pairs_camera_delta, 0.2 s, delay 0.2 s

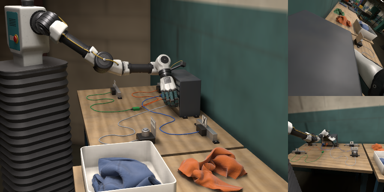R 156 36 1952, 21 94 26, 3 26 -96, 20, tips 10 33 123, 22 66 125, 3 69 126, -14 64 123, -28 62 109. Base. Camera 641, -1 -96 -28

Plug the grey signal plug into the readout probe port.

position x=+9 y=-5 z=+6 rotation rx=+0.5 ry=-4.3 rz=-2.3 grip=-15 thumb thumb_x=+10 thumb_y=+34 thumb_z=-17 index index_x=-1 index_y=-21 index_z=-8 middle middle_x=+1 middle_y=-14 middle_z=-4 ring ring_x=+1 ring_y=-9 ring_z=-3 little little_x=+0 little_y=+0 little_z=+0 | base forward=+0 left=+0 turn_left=+0.1
